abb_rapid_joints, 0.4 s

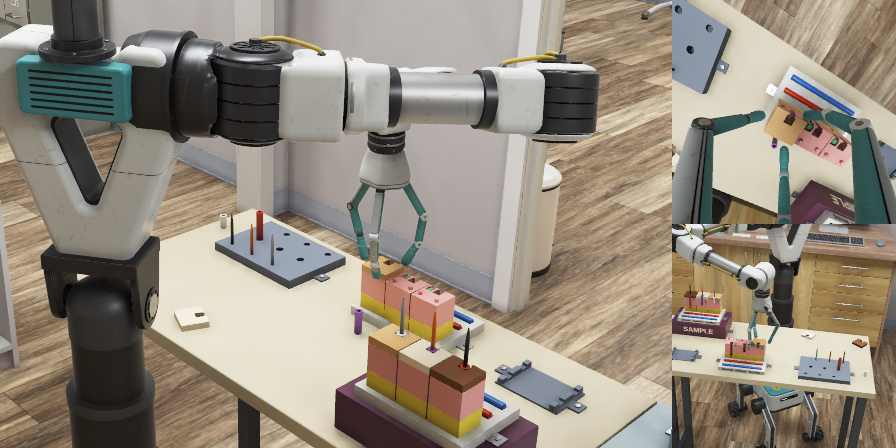R joints 85 75 -101 114 -99 76 -15, 398 -327 105, 1 -1 -100, -56 -83 1, 66, tips 0 -39 200, 34 20 199, -34 20 199. Torso joints 467. Base. Camera -1150 -524 902, 89 16 -42, 19 -98 3
MoveAbsJ [85.5,74.6,-101.3,113.7,-99.0,76.3,-15.3], vmax, fine, tool0;
g_MoveTo 66.1;
Set_thumb [0.0,-39.2,199.6];
Set_index [34.2,20.2,199.4];
Set_middle [-33.9,20.0,199.5];
Set_torso [467.0];
Set_base [0.0,0.0,0.0];

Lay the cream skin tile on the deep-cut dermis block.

MoveAbsJ [88.5,68.4,-102.0,119.8,-98.2,79.5,-10.9], vmax, fine, tool0;
Set_thumb [0.0,-39.3,199.5];
Set_index [34.4,21.1,199.5];
Set_middle [-33.8,20.7,199.0];
